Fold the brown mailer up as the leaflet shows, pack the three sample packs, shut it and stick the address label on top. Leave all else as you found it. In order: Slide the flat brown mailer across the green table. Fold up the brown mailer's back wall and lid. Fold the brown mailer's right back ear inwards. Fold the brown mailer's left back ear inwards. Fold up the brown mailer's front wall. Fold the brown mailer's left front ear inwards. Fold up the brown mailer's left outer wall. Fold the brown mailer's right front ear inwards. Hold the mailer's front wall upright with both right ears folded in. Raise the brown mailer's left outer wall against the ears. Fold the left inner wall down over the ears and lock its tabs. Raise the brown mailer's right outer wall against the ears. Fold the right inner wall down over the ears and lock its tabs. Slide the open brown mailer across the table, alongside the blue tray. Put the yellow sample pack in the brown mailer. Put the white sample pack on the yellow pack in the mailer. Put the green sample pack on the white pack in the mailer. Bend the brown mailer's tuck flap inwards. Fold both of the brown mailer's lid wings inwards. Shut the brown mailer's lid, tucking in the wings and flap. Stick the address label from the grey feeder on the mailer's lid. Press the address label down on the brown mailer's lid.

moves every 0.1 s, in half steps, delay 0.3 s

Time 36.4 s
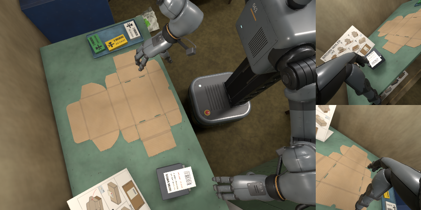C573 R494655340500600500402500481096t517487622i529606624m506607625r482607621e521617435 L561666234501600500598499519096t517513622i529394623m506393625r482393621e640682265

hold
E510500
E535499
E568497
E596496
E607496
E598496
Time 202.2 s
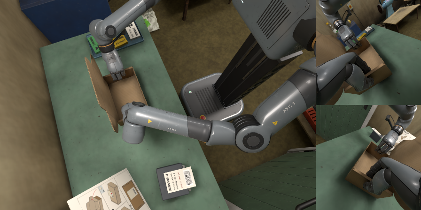C573 R452698352500600500533500405005t517535623i524555625m506557625r486560621e512639427 L472700297503600500540499408005t517468623i524447625m506446625r487444621e565634270

R496504500t503513496i499489496m500494497r500499500
hold
hold
hold
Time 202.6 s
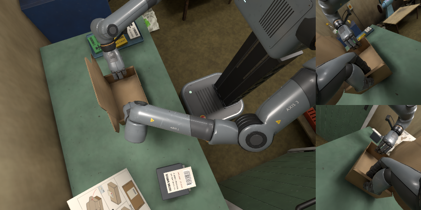C573 R453697352500600500533500405005t517535623i524555625m506557625r486560621e512639427 L474699298502600500540499408005t517468623i524447625m506446625r487444621e565634271

hold
R500500500t502512496i499490496r500499500 L500500500t502490497m500505498r500501500
Rt501506498i500495498m500498499 Lt501496499i500504499m500502499
R500500500t500499500i500501500m500501500r500501500 L500500500t500501500i500499500m500499500r500499500
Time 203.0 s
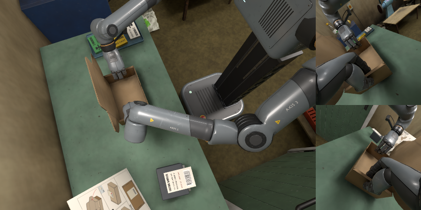C573 R454697352500600500533500405005t517535623i524555625m506557625r486559621e512639427 L474699298502600500540499408005t517468623i524447625m506446625r487444621e565634271

Rr500502500 Li500499500
R500500500t500499500i500502500m500502500r500503500 L500500500t500501500i500498500m500498500r500497500
Rt500498500i500502500m500502500r500503500 Lt500502500i500498500m500498500r500497500
Rt500496500i500504500m500504500r500504500 Lt500504500i500496500m500496500r500496500
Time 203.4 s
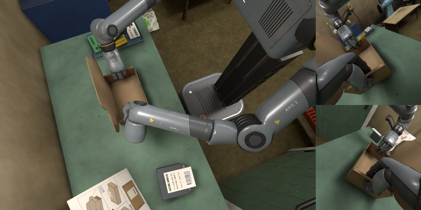C573 R453698352500600500532500405008t517533623i524557625m506558625r486559621e512639427 L473699298502600500540499408008t517469623i524445625m506445625r487444621e565634271

Rt500491500i501511499m500509499r499509500 Lt500510501i501485500m500488500r499491500
Rt500486500i501515499m500512499r499510500 Li501487500m500488500r499491500
Rt500483500i502517500m500516500r499515500 Lt500504501r499492500
Rt500482500i502517500m500518500r498518500 Lt500499500
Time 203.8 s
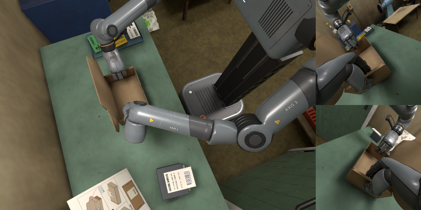C573 R453698352500600500532500405014t517530624i525560625m506561625r486564621e512639427 L473699298502600500540499408014t517472623i524442625m506441625r486440621e565634271

Rt500482500i502517500m500517501r499516501
Ri501513500m500513500r499514500 Lr500499500
Rt500494500r499506500
hold
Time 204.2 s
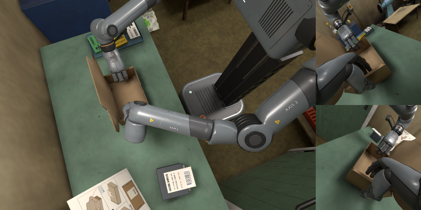C573 R453698352500600500532500405054t517511624i527581625m506581625r484583621e512639427 L473699298502600500540499408031t517477624i526430625m506430625r485430621e565634271

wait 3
L500502500
R500502500
hold
R502486501 L500486500
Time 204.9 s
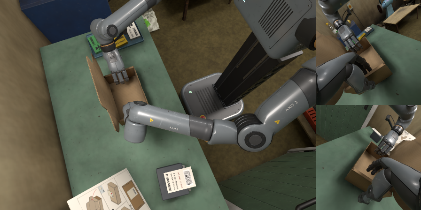C573 R453698352500600500532500405073t517502624i528591625m506591625r483592621e512639427 L473699298502600500540499408030t517476624i526430625m506430625r485430621e565634271

R502464501 L502464501
R500442500 L503442499
R499426502 L503426499
R491424535500498500500 L511418487504484501500
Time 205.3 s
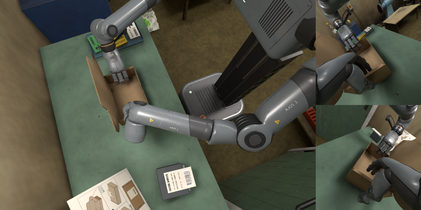C573 R453697352500600500532500405073t517502624i528591625m506591625r483592621e512639427 L473699298502600500540499408030t517476624i526430625m506430625r485430621e565634271

R478434584500494500500 L530416473505464504500
R471446618500492500500 L541418462507452505500
R467454627501490498500 L540416460508448507500
R464468630501488498500 L533422455510448508500
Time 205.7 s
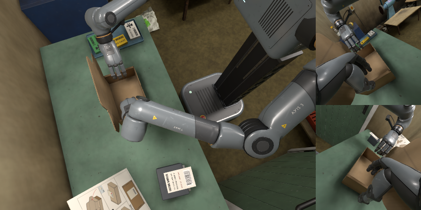C573 R452683355499600500533500406073t517502624i528591625m506591625r483592621e511636432 L474684297501600501544500410030t517476624i526430625m506430625r485430621e568631265

R459484630501486498500 L525428452509450510500
R459494632501484498500 L521432452509450510500
R459494630500484500500 L520432454509450510500e563486477
R472494592500488500500 L515450467508464507500e544488485
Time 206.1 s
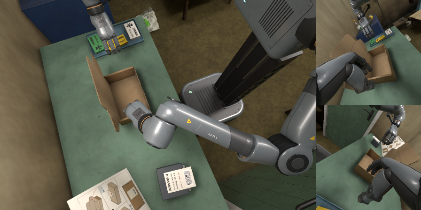C573 R446673381499600500540500408073t517502624i528591625m506591625r483592621e510629443 L482666289495600505573507432030t517476624i526430625m506430625r485430621e587630254

R488498541 L506478485503484503500
hold
L498504499500500500500
hold
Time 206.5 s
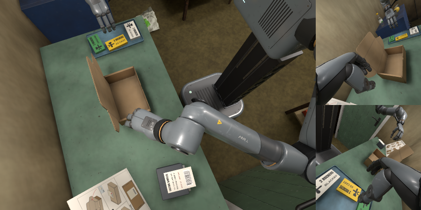C573 R438672406500600499549499413073t517502624i528591625m506591625r483591621e508623446 L485652280485599507590516460030t517476624i526430625m506430625r485430621e599627250

hold
R502498501 L502498501
hold
L503498499
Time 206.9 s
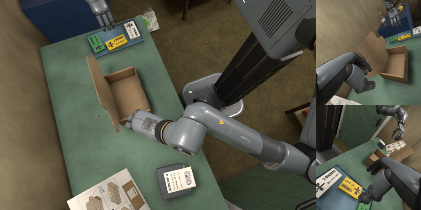C573 R437672407500600500550500413073t517502624i528591625m506591625r483591621e507622446 L485652279485599507591517462030t517476624i526430625m506430625r485430621e600627250

hold
hold
hold
R500506500 L500506500
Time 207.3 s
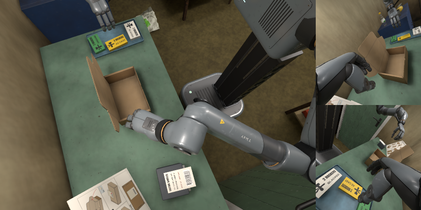C573 R437672407500600500550500413073t517502624i528591625m506591625r483591621e507622446 L486652279485599507591517462030t517476624i526430625m506430625r485430621e600627250

R500518500e499516502 L500520500e500518500
R500534500e499534502 L500536500e500536500
R500548500e500544500 L500548500e500546500
R500552500e501544498 L500550500e501546503
R500546500e501542498 L500546500e502542501
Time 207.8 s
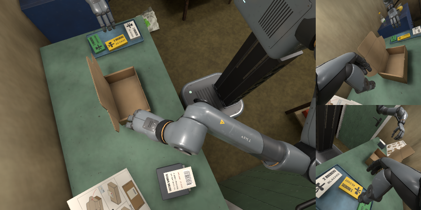C573 R437673407500600500550500413073t517502624i528591625m506591625r483591621e507623446 L486654279485599507591517462030t517476624i526430625m506430625r485430621e600629250

R500540500e500540500 L500540500e500540500
R500538500e500540500 L500538500e498540499
R500538500e500540500 L500538500e500540500
R500538500e500540500 L500536500e500538500
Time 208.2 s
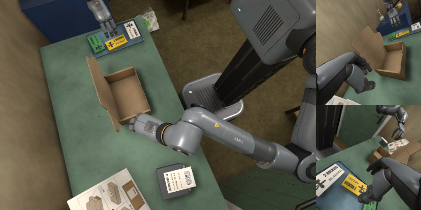C573 R437684407500600500550500413073t517502624i528591625m506591625r483591621e508633445 L486664279485599507591517462030t517476624i526430625m506430625r485430621e600638250

R500530500e499536502 L500528500e499536497
Re500524504 L500514500e499524497
hold
hold
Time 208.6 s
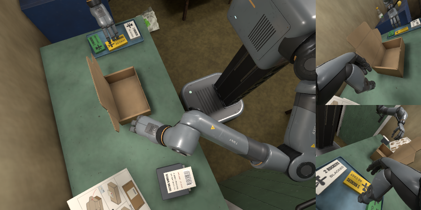C573 R437692407500600500550500413073t517502624i528591625m506591625r483591621e507641445 L486673279485599507591517462030t517476624i526430625m506430625r485430621e600647250

hold
hold
R509538488 L500502500
R514570480
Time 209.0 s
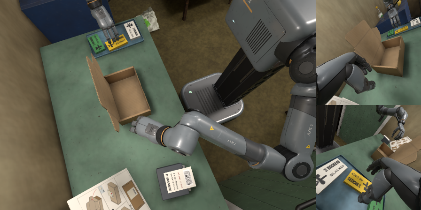C573 R437694407500600500550500413073t517502624i528591625m506591625r483591621e507644446 L486674279485599507591517462030t517476624i526430625m506430625r485430621e600650249

R510568485
R501544496
R498524506
R495510513
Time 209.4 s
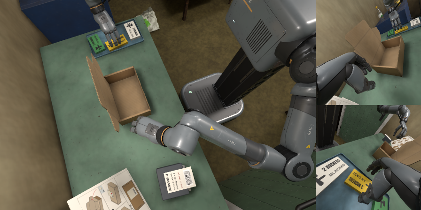C573 R439701405500600500550500413073t517502624i528591625m506591625r483591621e508647445 L486674279485599507591517462030t517476624i526430625m506430625r485430621e600650250

R490506520
R487506523
R489510517
R494510509
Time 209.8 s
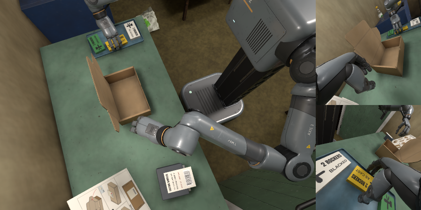C573 R439707405500600499550499413074t517502624i528591625m506593624r483591621e508649443 L486674279485599507591517462030t517476624i526430625m506430625r485430621e600650250

hold
hold
hold
hold
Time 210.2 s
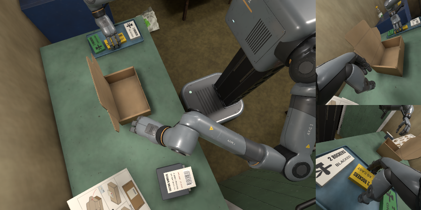C573 R437709409500600500550500413073t517502624i528591625m506591625r483591621e507647441 L485675279485599507591517462030t517476624i526430625m506430625r485430621e600650250

Rt500502500i500499500m500497500r500497500
Rt500507500i499493500m500492500r501492500
R500500500t500511500i499490500m500488500r501488500
Rt500511500i499490500m500494500r501494500
Rt500503500i500496500m500495500r500495500
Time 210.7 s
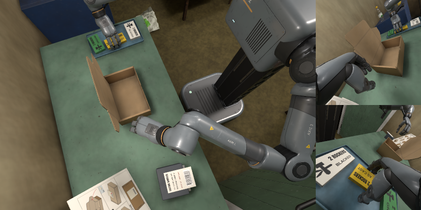C573 R437709409500600500550500413073t517502624i528591625m506591625r483591621e507647441 L486674279485599507591517462030t517476624i526430625m506430625r485430621e600650250

Rt500499500i500501500m500499500r500496500
Rt501510499i500494499m500496499
Rt502524497i499487499m500493499
Rt502532494i499483498m500491498r500496499
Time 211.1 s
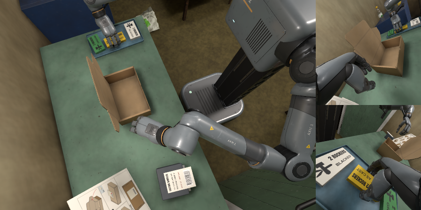C573 R437709409500600500550500413056t517510624i527583625m506582625r484581621e507647441 L486674279485599507591517462030t517476624i526430625m506430625r485430621e600650250

Rr500495499
Rt502532493i499482497m500489498
Rt502529494i499483497r500496499
Rt502527495i499484497m500490498
Rt502524496i499486498m500491498r500497500
Rt501521497i499489499m500493499
R502498501t501519498i499490499r500498500
Rt501518498i499491499m500494499
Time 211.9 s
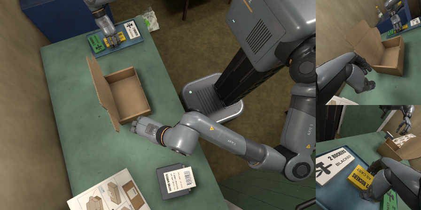C573 R437709409500600500550500413052t517511624i527580625m506580624r485579621e507647441 L486674279485599507591517462030t517476624i526430625m506430625r485430621e600650250

Rt501517498
hold
Rt501518498
Rt501519498i499490499
R500484500t501520498m500493499
R500458500
R505446487500510500500
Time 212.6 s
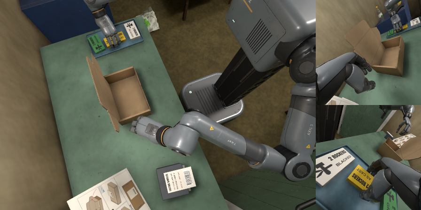C573 R437709409500600500550500413053t517511624i527581625m506580625r485579621e507648441 L486674279485599507591517462030t517476624i526430625m506430625r485430621e600650250

R512452464500528500500
R519464441500542500500
R522470429500550500500
R522474423500554500500e534520533
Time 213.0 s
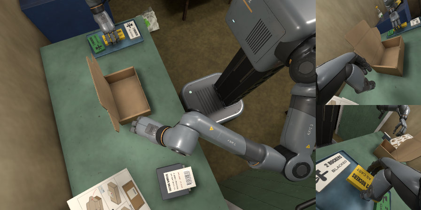C573 R437701407500600500545500411053t516511624i527581625m506580625r485579621e508647444 L485675279485599507591517462030t517476624i526430625m506430625r485430621e600650250

R523474421498556499500
R523474419498556499500
R523476419498556499500
R525476420498556499500
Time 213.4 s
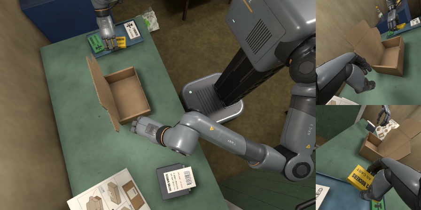C573 R442695391500600501509501400053t516511624i527581625m506580625r485579621e515652452 L486675279485599507591517462030t517476624i526430625m506430625r485430621e600650250

R524476422499556502500
R523474421499556502500
R523476419500556500500
R523476421500556500500
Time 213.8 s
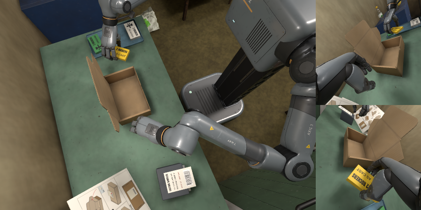C573 R447689374500600500467501405053t516511624i527581625m506580625r485579621e520656454 L486674279485599507591517462030t517476624i526430625m506430625r485430621e600650250

R523476421500556500500
R524482413497552501500
R526494401499546502500t502521497i499489499
R528508391500544500500
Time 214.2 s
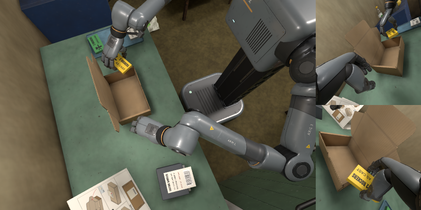C573 R452684357500600500432501427053t516511624i527581625m506580625r485579621e519661447 L486674279485599507591517462030t517476624i526430625m506430625r485430621e600650250

R528516384500540500500
R523516408500530500500
R511508455
R503502493
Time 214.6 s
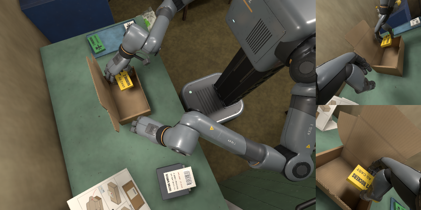C573 R458684336500600499411500455053t517511624i527581625m506580625r485579621e516665428 L486674279485599507591516462030t517476624i526430625m506430625r485430621e600650250

R500498504500500500500
hold
hold
R503540493
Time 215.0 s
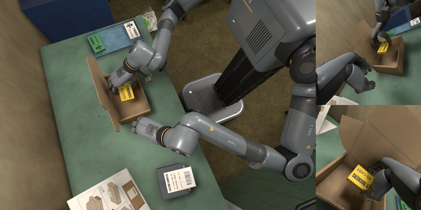C573 R460685327500600500407500463053t517511624i527581625m506580625r485579621e515666416 L486674279485599507591517462030t517476624i526430625m506430625r485430621e600650250

R506580490
R507598494
R503594499
R502572501
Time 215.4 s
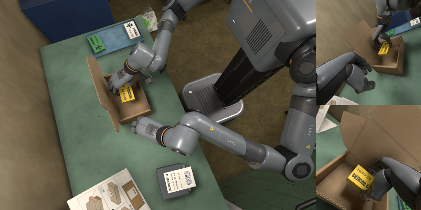C573 R460691326500600500407500464053t517511624i527581625m506580625r485579621e516667416 L486675279485599507591517462030t517476624i526430625m506430625r485430621e600650250

R502544501
R502518501
R500504500
hold
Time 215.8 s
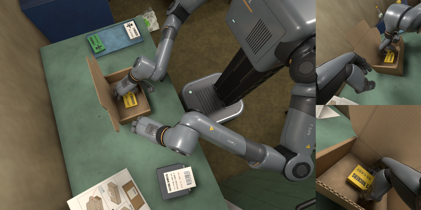C573 R461708325500600500407500464053t517511624i527581625m506580625r485579621e521671417 L486675279485599507591517462030t517476624i526430625m506430625r485430621e600650250

hold
Rt501510499i500495499m500496499r500499500
Rt500501500i500499500m500499500r500500501
Rt500499500i500501500m500501500r500501500
Rt500499500i500502500m500502500r500502500
Rt500499500i500502500m500503500r500503499
Rt500498500i500503500m500503500r500503500
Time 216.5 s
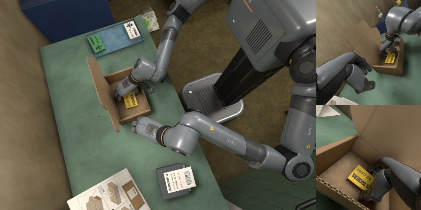C573 R461709325500600500407500464056t517509624i527582625m506581625r484580621e521672417 L486674279485599507591517462030t517476624i526430625m506430625r485430621e600650250

Rt500492500i501508500m500510500r499509500
Rt500493500m500513500r499509500
Rt500496500m500512500
Rm500508500
R500500500
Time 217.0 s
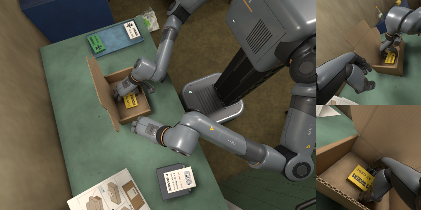C573 R461709325500600500407500464067t517504624i527588625m506587624r484587621e521672417 L486674279485599507591517462030t517476624i526430625m506430625r485430621e600650250

Rm500501500
R500488500
R500468500m500498500e490490503
R500438500m500496500e482484502
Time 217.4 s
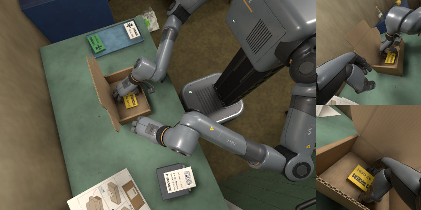C573 R461709325500600500407500464075t517502624i528591625m506596624r483591621e521672417 L486674279485599507591517462030t517476624i526430625m506430625r485430621e600650250

R500404500m500496500e476478495
R496396516m500497500e475478503
R487414544
R479442576
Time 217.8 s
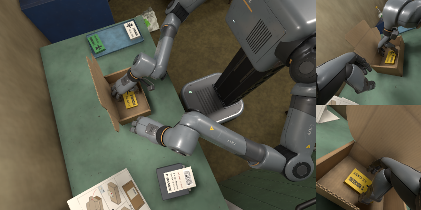C573 R461700325500600500407500464074t517502624i528591625m506594624r483591621e520670417 L486675279485599507591517462030t517476624i526430625m506430625r485430621e600650250

R472464603
R465480615
R459490615500498500500
R453494613
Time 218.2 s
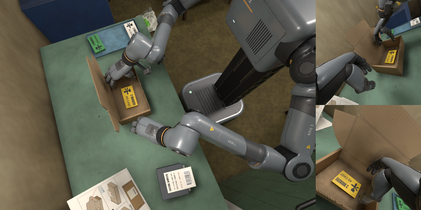C573 R458684337500600500407500463073t517502624i528591625m506592624r483591621e516667422 L486675279485599507591517462030t517476624i526430625m506430625r485430621e600650250

R450498611500498500500e516482573
R447500612
R447500612502498501500
R465504611
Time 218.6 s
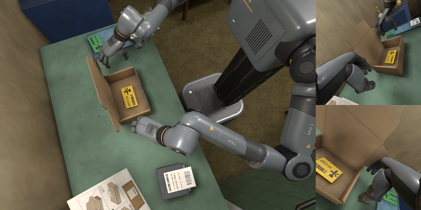C573 R448681362500600499407500462073t517502624i528591625m506592624r483591621e520666439 L486674279485599507591517462030t517476624i526430625m506430625r485430621e600650250

R496512608
R530522604500500500500
R552526602500498500500
R563530602
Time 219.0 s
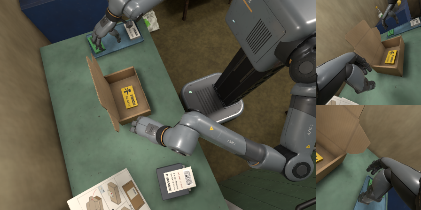C573 R440682385500600500408500461073t517502624i528591625m506592624r483591621e524661453 L485675279485599507591517462030t517476624i526430625m506430625r485430621e600650250

R566532601
R564532598501498498500
R564532598
R549524577
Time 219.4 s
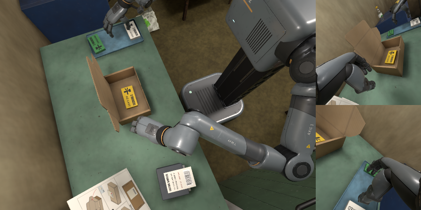C573 R451688408499600499408499460073t517502624i528591625m506592624r483591621e542661468 L486674279485599507591517462030t517476624i526430625m506430625r485430621e600650250

R524512537
hold
R498500499
hold
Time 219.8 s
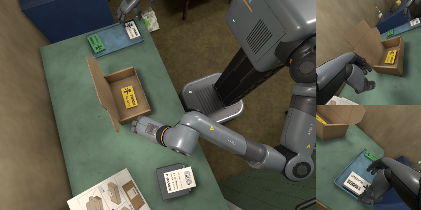C573 R462694426500600499409499459073t517502624i528591625m506592624r483591621e563658477 L486674279485599507591517462030t517476624i526430625m506430625r485430621e600650250

hold
R493534495
R484568492
R488568493
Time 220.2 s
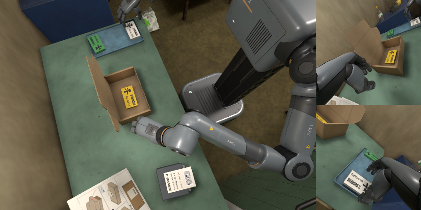C573 R462694426500600500409500459073t517502624i528591625m506592624r483591621e563657477 L485675279485599507591517462030t517476624i526430625m506430625r485430621e600650250

R494546498
R494522498
R490508494
R478502489
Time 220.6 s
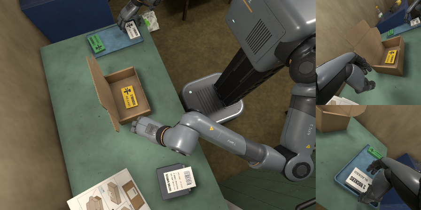C573 R460705425501600500409500459073t517502624i528591625m506592624r483591621e562661475 L485675279485599507591516462030t517476624i526430625m506430625r485430621e600650250

R473504487500502500500
R480506492
R491510496
R498506499
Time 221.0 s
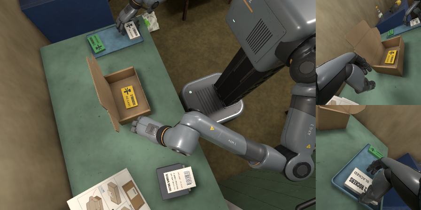C573 R457707423500600500409500460074t516501623i528591625m506592624r483591621e560662473 L486674279485599507591517462030t517476624i526430625m506430625r485430621e600650250

hold
hold
hold
Rt500506500i499494500m500494500r501494500
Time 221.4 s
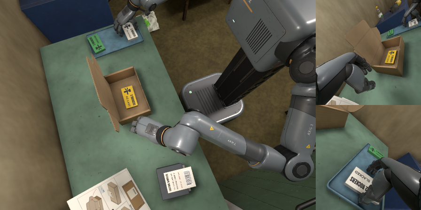C573 R455709422500600500408500460074t516501624i528591625m506592624r483591621e557663472 L486674279485599507591517462030t517476624i526430625m506430625r485430621e600650250

R500500500t500511500i499489500m500489500r501489500
Rt500512500i499489500m500488500r501489500
Rt500504500i500495500m500495500r500495500
Ri500499500m500501500r500499500
R500500500t501512499i500494499m500498499r500499500
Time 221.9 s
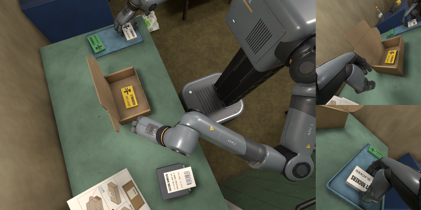C573 R455709422500600500408500460059t516508624i527583625m506584625r484583621e557663472 L486674279485599507591517462030t517476624i526430625m506430625r485430621e600650250

Rt502525497i499488499m500494499r500497500
Rt502532494i499483497m500491498r500496500
Rr500495499
Rt502531494i498481497m500489499
Rt502529495i499482498m500490499
Rt502527495i499484498m500491499r500496500
